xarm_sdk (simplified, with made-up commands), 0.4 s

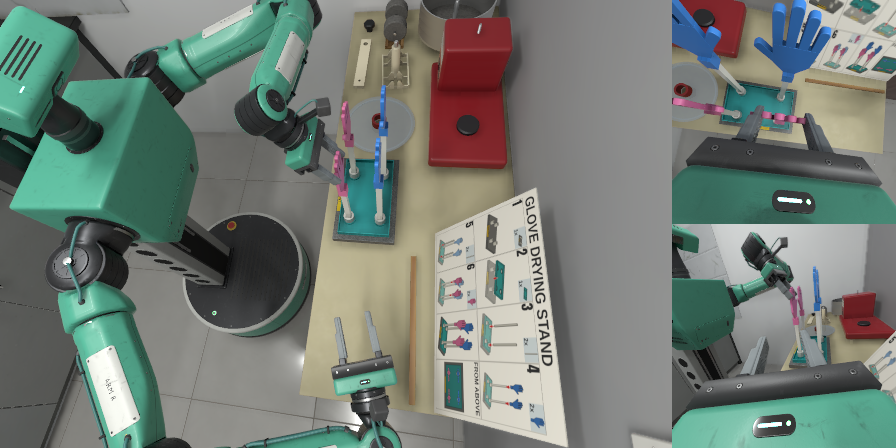R 601 -312 1061, -25 97 9, 97 25 0, 48. L 553 6 1104, 54 -3 -84, -6 -100 0, 58. Base. Camera 662 -399 1739, -15 39 -91, 99 7 -13
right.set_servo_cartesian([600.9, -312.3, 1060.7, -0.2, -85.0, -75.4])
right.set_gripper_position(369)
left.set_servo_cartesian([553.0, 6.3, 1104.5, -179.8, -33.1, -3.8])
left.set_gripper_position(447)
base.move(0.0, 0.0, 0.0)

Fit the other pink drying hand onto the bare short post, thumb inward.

right.set_servo_cartesian([601.0, -312.2, 1060.5, -0.5, -85.0, -75.3])
left.set_servo_cartesian([552.4, 6.9, 1103.9, -179.2, -33.2, -4.1])
left.set_gripper_position(625)
base.move(-0.1, 0.0, 0.0)
